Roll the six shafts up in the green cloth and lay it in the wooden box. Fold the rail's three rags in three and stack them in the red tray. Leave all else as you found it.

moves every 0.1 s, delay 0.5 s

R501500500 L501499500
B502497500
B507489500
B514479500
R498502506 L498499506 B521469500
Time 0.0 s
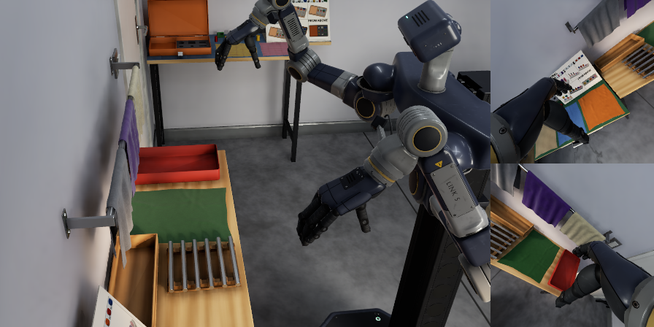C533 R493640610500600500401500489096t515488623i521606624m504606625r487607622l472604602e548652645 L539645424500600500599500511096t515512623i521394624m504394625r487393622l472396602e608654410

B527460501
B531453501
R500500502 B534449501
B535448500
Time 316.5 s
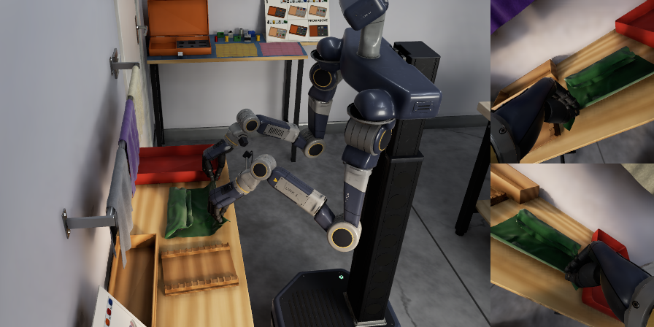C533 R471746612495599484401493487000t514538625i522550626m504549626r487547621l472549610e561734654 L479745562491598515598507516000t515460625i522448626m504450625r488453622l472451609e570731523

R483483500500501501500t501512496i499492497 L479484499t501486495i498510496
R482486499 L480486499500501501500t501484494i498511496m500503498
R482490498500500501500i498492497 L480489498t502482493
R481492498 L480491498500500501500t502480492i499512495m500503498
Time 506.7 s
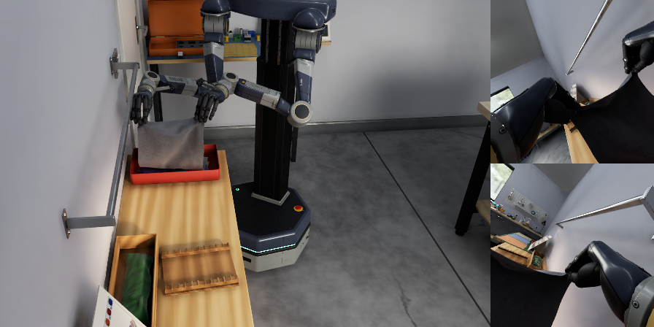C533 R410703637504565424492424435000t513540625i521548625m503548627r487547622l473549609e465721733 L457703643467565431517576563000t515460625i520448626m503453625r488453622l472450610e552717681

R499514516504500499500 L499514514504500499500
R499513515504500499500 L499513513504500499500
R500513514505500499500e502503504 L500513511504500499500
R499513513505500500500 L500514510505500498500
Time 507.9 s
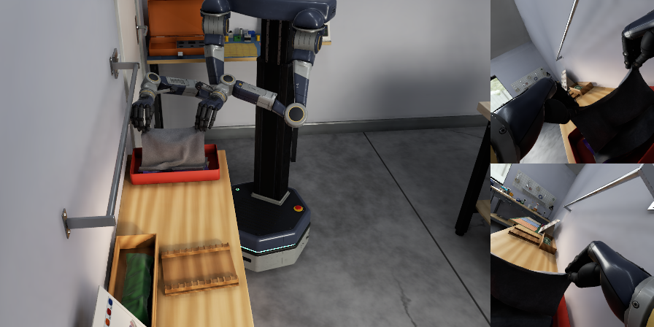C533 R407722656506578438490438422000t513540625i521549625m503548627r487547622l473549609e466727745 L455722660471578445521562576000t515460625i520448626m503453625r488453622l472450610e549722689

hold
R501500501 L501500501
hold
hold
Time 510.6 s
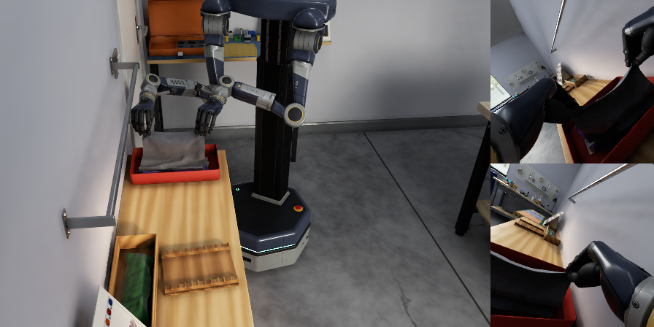C533 R407725658506580440489441420000t513540625i521549625m503548627r487547622l473549609e465728745 L455725662471580448522558578000t515460625i520448626m503453625r488453622l472450610e549722689

R501481495494500501500 L502480496494500501500
R502481496494500501500 L501481497495500501500
R502481496495500501500e502495492 L501482498495500502500
R501481496495500501500 L501482498495500502500
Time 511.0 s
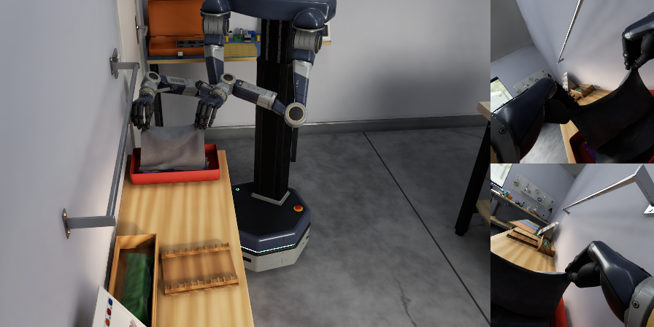C533 R408716653505573432490433427000t513540625i521549625m503548627r487547622l473549609e465726742 L455716657468573439519568571000t515460625i520448626m503453625r488453622l472450610e549720685

R501482497495500501500 L501482498495500502500
R501482499495500501500 L501482499495500502500
R501481500495500501500 L501481500495500501500
R501481502495500501500 L501480503495500501500e495493493
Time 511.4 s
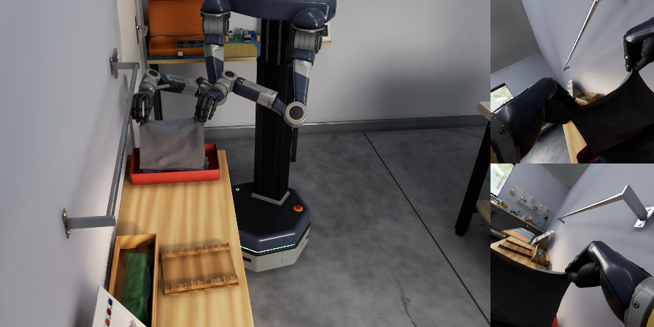C533 R408707650504567425491426433000t513540625i521549625m503548627r487547622l473549609e465725739 L456707655467567433518574565000t515460625i520448626m503453625r488453622l472450610e549718683

R501481504495500501500 L501481505495500502500e494493493
R501480508494500501500 L501481508495500502500e493494495
R500480510494500500500 L500480511495500502500
R500480511495500500500 L500480513495500501500
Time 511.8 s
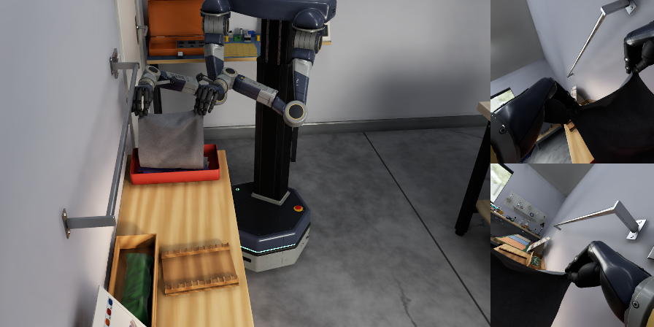C533 R408699648504561421492421439000t513540625i521549625m503548627r487547622l473549609e465723737 L456699654466561428516579559000t515460625i520448626m503453625r488453622l472450610e548716681

R500481511496500501500 L500481513496500501500
R500482511497500501500 L500483512497500501500
R500484509 L500484510498500501500
R500485508499500500500 L500485508
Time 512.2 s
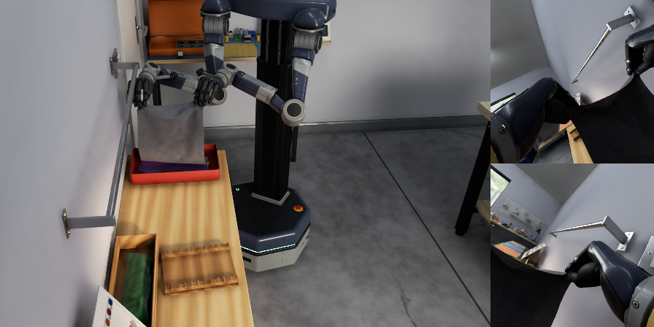C533 R408690650503554416493416446000t513540625i521548625m503548626r487547622l473549609e465723736 L456691656464555424515583553000t515460625i520448626m503453625r488453622l472450610e544714679

R501486507 L500486508
R501486507 L500486507e489491497
R500487507 L500486507
R500488506 L501488506
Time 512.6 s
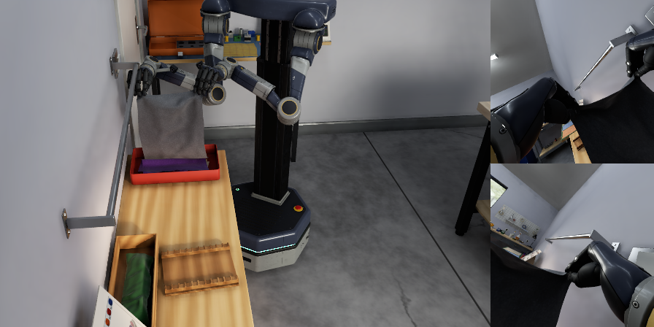C533 R407682655502550413493414450000t513540625i521548625m503548626r487547622l473549609e464722735 L455683661463550421514586549000t515460625i520448626m503453625r488453622l472450610e540711678

R501489505e498494492 L501490506
R501491504 L501492505
R501495503 L501495503
R501497502
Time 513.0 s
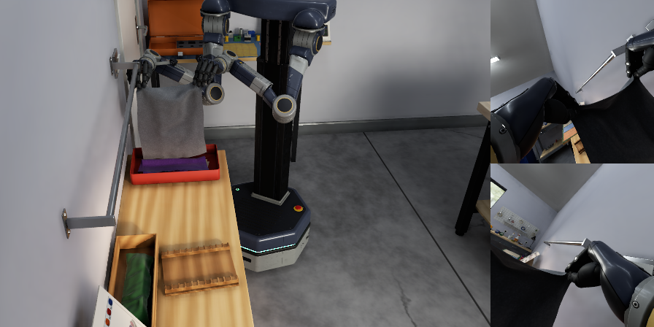C533 R407677657502549413493413450000t513540625i521548625m503548626r487547622l473549609e462721733 L455676664464550421513587548000t515460625i520448626m503453625r488453622l472450610e535708677

L501499501
L501499501
hold
hold
